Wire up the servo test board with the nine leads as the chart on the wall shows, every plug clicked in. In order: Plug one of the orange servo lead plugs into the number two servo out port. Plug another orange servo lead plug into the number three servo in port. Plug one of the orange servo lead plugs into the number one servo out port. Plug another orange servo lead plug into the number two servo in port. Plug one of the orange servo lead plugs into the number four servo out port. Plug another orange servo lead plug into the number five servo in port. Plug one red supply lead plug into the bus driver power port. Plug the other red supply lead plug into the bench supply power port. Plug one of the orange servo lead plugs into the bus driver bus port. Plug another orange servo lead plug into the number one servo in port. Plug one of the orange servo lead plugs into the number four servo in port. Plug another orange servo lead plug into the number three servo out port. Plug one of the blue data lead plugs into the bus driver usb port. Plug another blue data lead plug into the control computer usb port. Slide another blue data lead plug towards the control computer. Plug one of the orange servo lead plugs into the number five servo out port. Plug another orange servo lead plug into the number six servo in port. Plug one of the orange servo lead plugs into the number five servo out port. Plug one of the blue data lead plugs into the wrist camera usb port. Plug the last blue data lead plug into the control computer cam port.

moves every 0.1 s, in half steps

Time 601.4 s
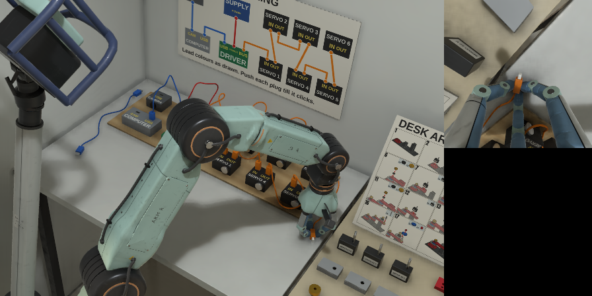C540 R570785511500600499407501536010t500485647i509507645m490507645e496687484

Rt500499499i504500500m497501500
Rt500493500i509503501m492504501
Rt500492500i510504501m491504502
R500498500t500493500i509504501m492504501
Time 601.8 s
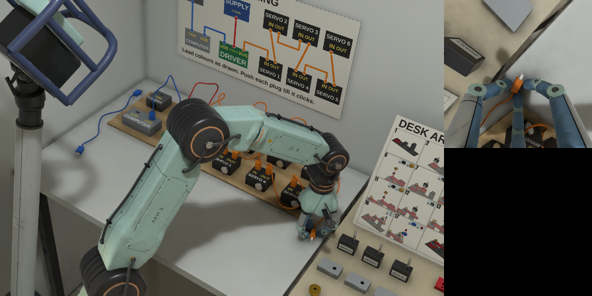C540 R570784511500600499407501536025t500478647i517510646m482510646e495687484

R500490500t500497500i504502501m496502501
R500482500i502501500
R500470500
R500464500
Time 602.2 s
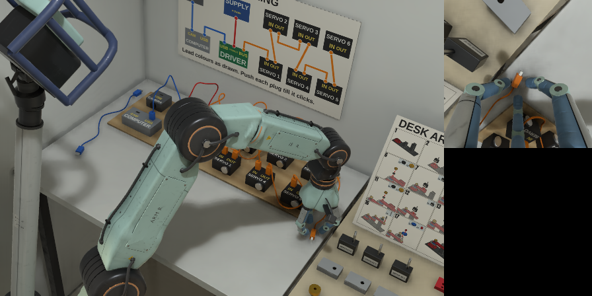C540 R570779511500600499407501536031t500476647i520512646m480512647e494687484

R500474500
hold
hold
hold
R502496501493514496500t500503499i497498499m504498498
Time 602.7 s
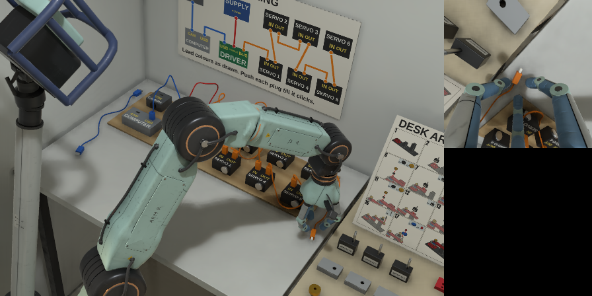C540 R570777511500600499407501536031t500476647i520512646m480512647e493686483

R501494503485526493500t500511496i487493495m514492494
R500494504484530492500t500504499i495497498m506497498
R501496503482532491500t500511495i487492493m513492493
R502496504482532491500t500496502i505503503m494503503
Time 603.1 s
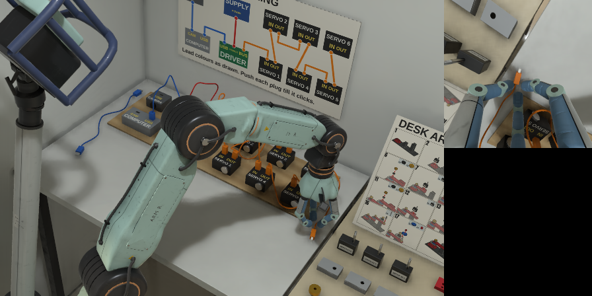C540 R570776512504599487417511555012t500484644i512507643m489506643e493686485

R501496505484532492500
R501496505484532492500
R500496504482530491500
R501498503482530491500
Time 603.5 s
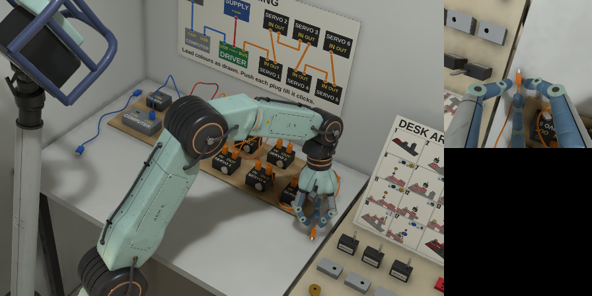C540 R570775512506596474433523571023t500480646i517510646m483509646e495689489

R502498504484532492500
R502500504483532494500
R501498505481530493500
R502500504482532491500
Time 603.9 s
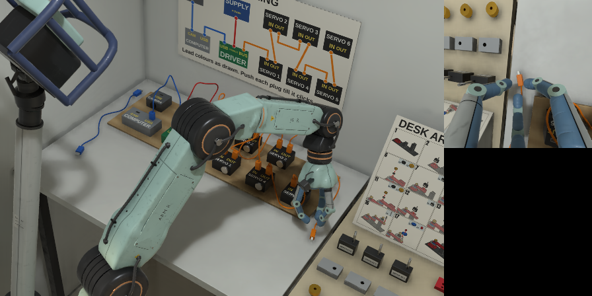C540 R571774513503592460453537581024t500480646i517510647m483510646e499693493

R502502504484532492500
R502502504484530492500
R502502504482532491500
R501502503482532491500
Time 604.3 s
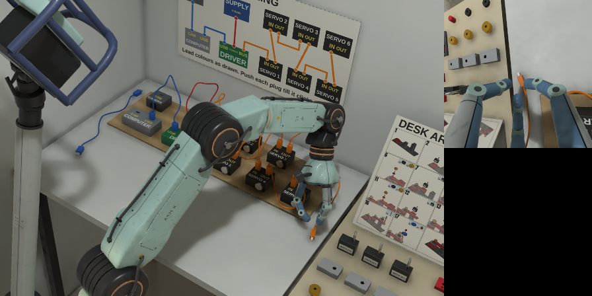C540 R571774513497586449476549584024t500480646i517510647m483510646e504699498

R501504503484530492500
R502504504484532492500
R503504502481532493500
R503506502481530493500
